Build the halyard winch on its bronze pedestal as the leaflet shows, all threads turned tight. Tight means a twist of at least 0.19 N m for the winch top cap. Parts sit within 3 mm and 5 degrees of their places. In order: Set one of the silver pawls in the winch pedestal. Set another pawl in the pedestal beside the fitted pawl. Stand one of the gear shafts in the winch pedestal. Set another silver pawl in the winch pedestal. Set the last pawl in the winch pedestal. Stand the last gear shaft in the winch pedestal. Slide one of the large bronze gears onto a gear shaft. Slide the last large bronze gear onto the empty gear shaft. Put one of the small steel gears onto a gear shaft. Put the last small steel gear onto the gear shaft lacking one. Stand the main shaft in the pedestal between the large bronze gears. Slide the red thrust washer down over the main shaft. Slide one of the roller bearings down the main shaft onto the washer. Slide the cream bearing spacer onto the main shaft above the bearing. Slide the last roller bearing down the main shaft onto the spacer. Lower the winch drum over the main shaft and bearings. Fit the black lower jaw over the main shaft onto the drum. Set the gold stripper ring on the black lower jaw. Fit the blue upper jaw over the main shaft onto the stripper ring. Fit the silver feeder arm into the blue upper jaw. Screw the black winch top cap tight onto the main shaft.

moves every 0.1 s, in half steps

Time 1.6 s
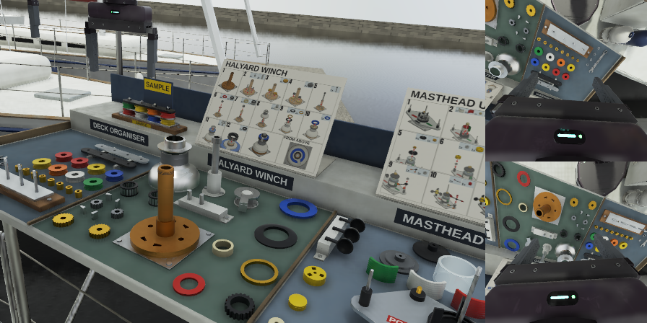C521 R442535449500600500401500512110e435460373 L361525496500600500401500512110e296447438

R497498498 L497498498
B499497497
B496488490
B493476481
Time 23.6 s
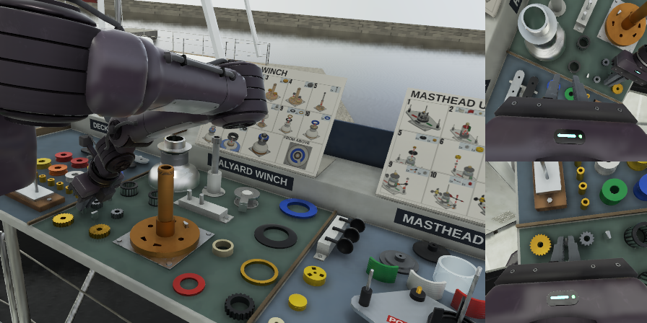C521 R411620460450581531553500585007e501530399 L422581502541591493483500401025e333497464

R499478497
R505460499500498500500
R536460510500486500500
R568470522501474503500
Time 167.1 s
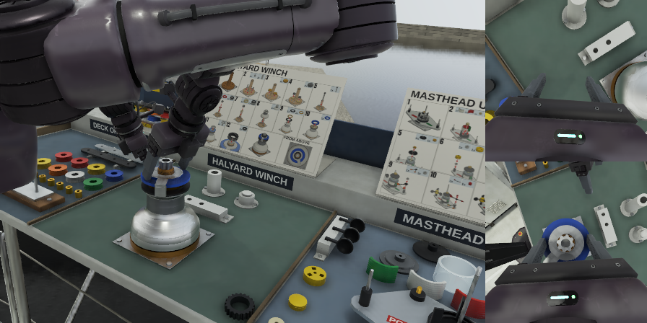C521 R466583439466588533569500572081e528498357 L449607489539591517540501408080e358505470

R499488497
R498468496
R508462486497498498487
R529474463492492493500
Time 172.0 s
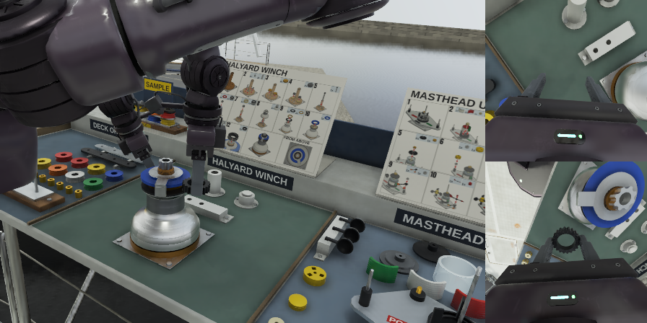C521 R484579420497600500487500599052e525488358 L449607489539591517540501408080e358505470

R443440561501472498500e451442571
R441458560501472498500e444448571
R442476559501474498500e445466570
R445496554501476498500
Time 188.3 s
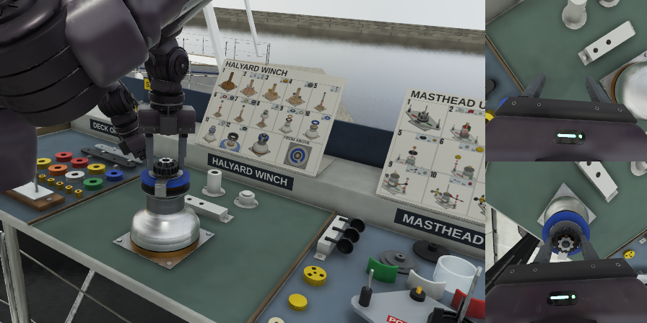C521 R467581438500600500598500517052e505476383 L449607489539591517540501408080e358505470

R501500498500608500500
R501500498500606500500
R501500498500608500500
R501500498500608500500e509522505
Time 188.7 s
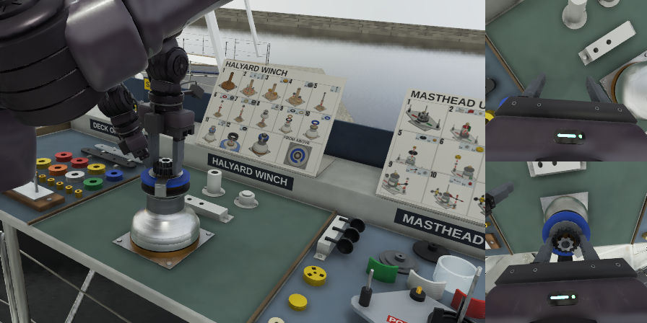C521 R466581438499600500580500440052e508481383 L449607489539591517540501408080e357505470

R502500497500608500500
R504500498500608500500
R504500498498608499500
R504500498498608499500e506518506
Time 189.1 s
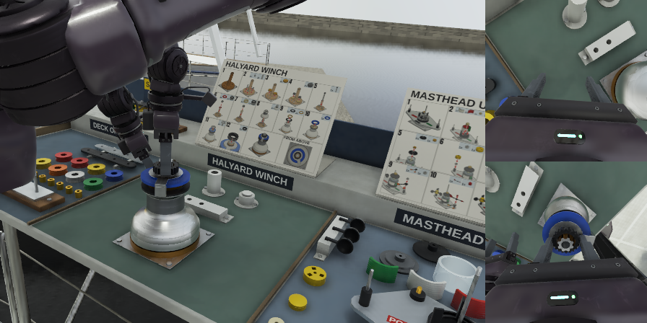C521 R466581438500600500511500401052e511486384 L449607489539591517540500408080e357505470

R505500496500608500500e495498504
R503500495498608499500
R503500495498606499500e500504504
R503500495500606500500e494494503
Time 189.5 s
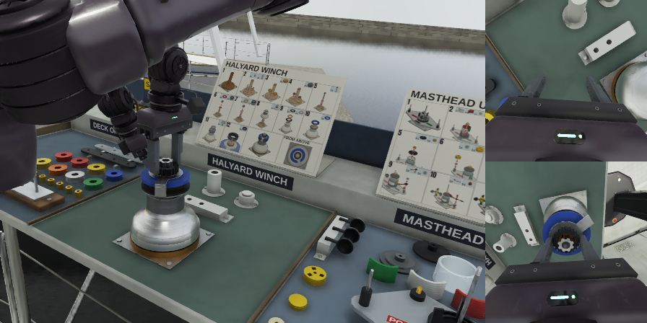C521 R466581438500600501435500424052e511487384 L449607489539591517540500408080e358505470

R503500495498608499500
R503500495498608499500e498500503
R504500493500608500500e496494502
R502500492500606500500e501506503
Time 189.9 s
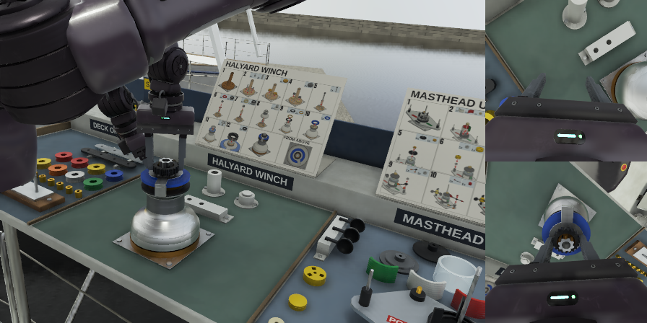C521 R467581439500600501400500496052e511486384 L449607489539591517540500408080e358505470

R501500494500600500511e504518505
R501498494499562502500
R501498494499520502500
hold
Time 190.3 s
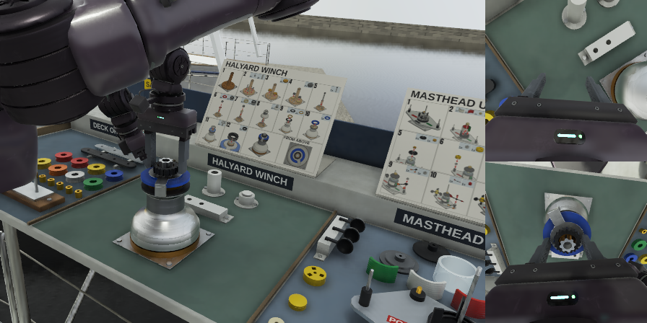C521 R467581438500600500406500533063e512488384 L449607489539591517540501408080e358505470

R498500496500500500500
hold
hold
hold
hold
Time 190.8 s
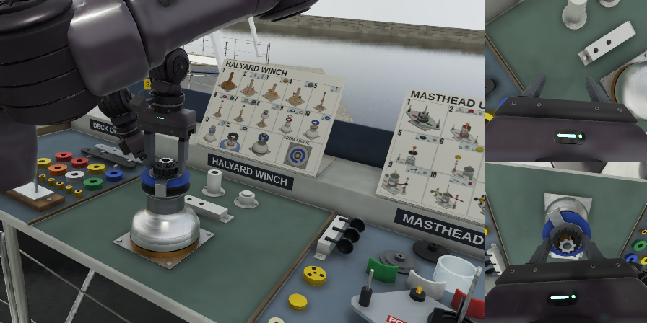C521 R467581438500600500406500533063e512488384 L449607489539591517540501408080e358505470

R499498497500458500500
R499498497500414500500
R499498497500400500500e487478502
R499500497500400500500
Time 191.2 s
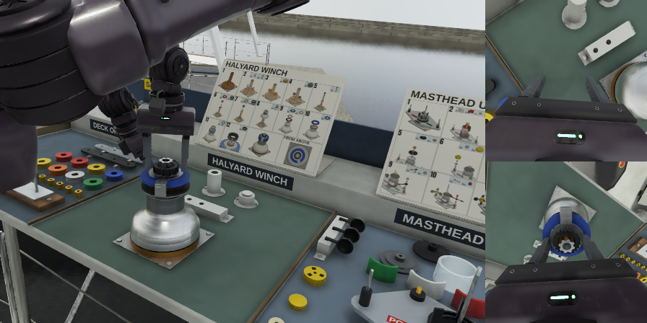C521 R467581438500600499402500483063e511485384 L449607489539591517540501408080e358505470

R498498499502400501500
R499498497500400500500e487480502
R501498498501400498500
R499498497500400500500e485478503
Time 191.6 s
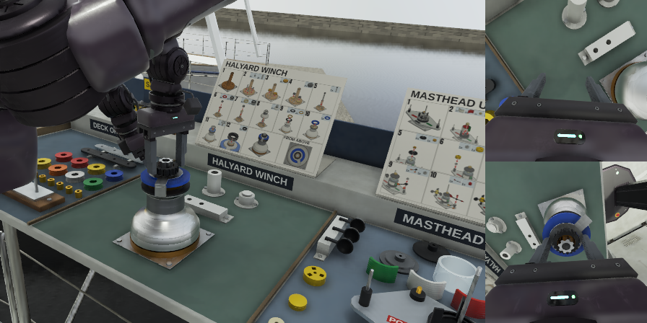C521 R467581438500600500441500419063e508481383 L449607489539591517540501408080e357505470

R498500496500400500500
R499500497500400500500
R501498498500400500500e483478501
R501498498502398501500
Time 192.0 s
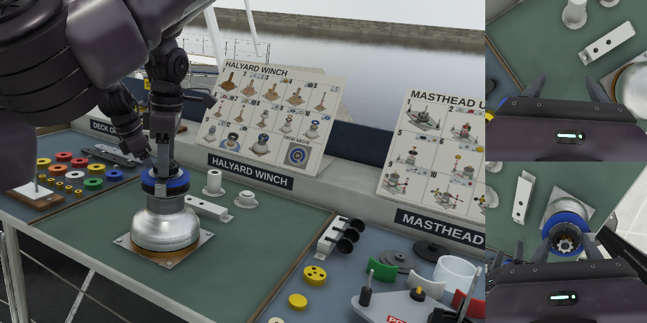C521 R467581438500600500514500401063e505476383 L449607489539591517540501408080e358505470

R499498497500400500500
R499498497500400500500e477478503
R499498497500400500500
R499500497500400500500e495496504
